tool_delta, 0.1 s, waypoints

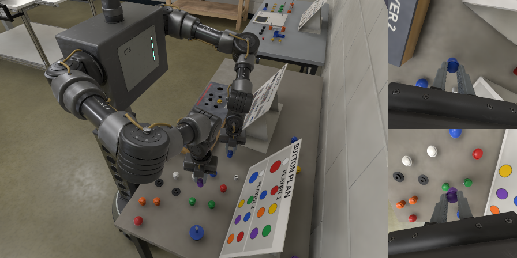R 17 755 497, 0 100 1, 98 0 -18, 20. L 158 841 704, 0 100 0, 99 0 -14, 21. Base. Camera 907, -1 70 71, 100 1 0

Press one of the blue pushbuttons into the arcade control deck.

R500500500500499500480 L521502424500500502479
